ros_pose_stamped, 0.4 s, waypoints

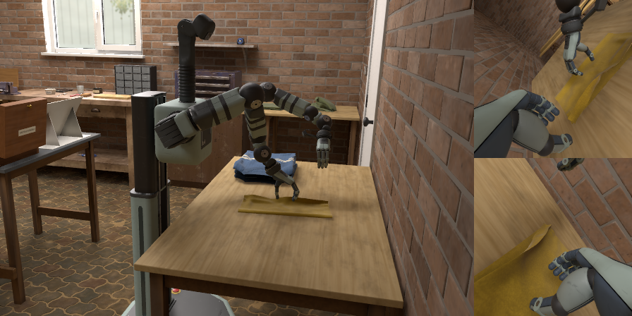R 449 34 846, 0 -1 -100, 100 8 0, 49, tips 13 8 105, 18 70 105, 3 70 105, -10 71 102. L 572 215 940, 1 -14 -99, -7 99 -14, 33, tips 12 -17 105, 18 -62 105, 3 -62 105, -11 -63 102. Base. Camera 596 -1590 1438, -20 94 -26, 98 21 2
right_pose: {position: {x: 0.4492, y: 0.0344, z: 0.8462}, orientation: {x: 0.678, y: 0.735, z: -0.001, w: 0.003}}
right_gripper: {position: 0.0493}
right_thumb: {thumb_x: 0.0125, thumb_y: 0.0083, thumb_z: 0.1046}
right_index: {index_x: 0.0180, index_y: 0.0703, index_z: 0.1050}
right_middle: {middle_x: 0.0035, middle_y: 0.0703, middle_z: 0.1054}
right_ring: {ring_x: -0.0103, ring_y: 0.0707, ring_z: 0.1023}
left_pose: {position: {x: 0.5715, y: 0.2145, z: 0.9395}, orientation: {x: -0.036, y: 0.997, z: -0.068, w: 0.004}}
left_gripper: {position: 0.0325}
left_thumb: {thumb_x: 0.0124, thumb_y: -0.0167, thumb_z: 0.1045}
left_index: {index_x: 0.0176, index_y: -0.0618, index_z: 0.1053}
left_middle: {middle_x: 0.0034, middle_y: -0.0619, middle_z: 0.1052}
left_ring: {ring_x: -0.0106, ring_y: -0.0626, ring_z: 0.1021}
base: {forward: 0.0000, left: 0.0000, turn_left: 0.000}

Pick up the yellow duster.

right_pose: {position: {x: 0.4485, y: 0.0358, z: 0.8144}, orientation: {x: 0.678, y: 0.735, z: 0.001, w: -0.001}}
right_gripper: {position: 0.0497}
right_thumb: {thumb_x: 0.0127, thumb_y: 0.0086, thumb_z: 0.1046}
right_index: {index_x: 0.0180, index_y: 0.0705, index_z: 0.1050}
right_middle: {middle_x: 0.0035, middle_y: 0.0700, middle_z: 0.1055}
right_ring: {ring_x: -0.0100, ring_y: 0.0700, ring_z: 0.1023}
left_pose: {position: {x: 0.5719, y: 0.2144, z: 0.9394}, orientation: {x: -0.036, y: 0.997, z: -0.068, w: 0.004}}
left_gripper: {position: 0.0327}
left_thumb: {thumb_x: 0.0125, thumb_y: -0.0163, thumb_z: 0.1045}
left_ring: {ring_x: -0.0106, ring_y: -0.0622, ring_z: 0.1021}
base: {forward: 0.0000, left: 0.0001, turn_left: 0.000}
